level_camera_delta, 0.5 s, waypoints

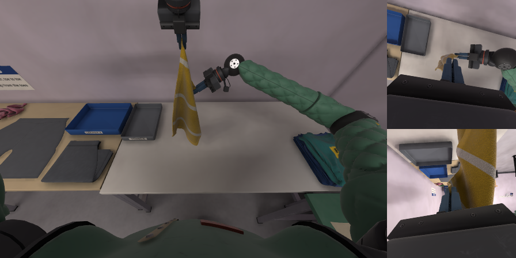R 6 362 563, -83 56 -7, 16 11 -98, 3. L -38 149 517, 0 88 47, 100 0 1, 2. Base. Head 0 49. Camera 727, 0 76 65, 100 0 0

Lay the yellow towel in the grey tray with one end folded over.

R513483548517480484497 L500502508502500499498 B500500500 E500499
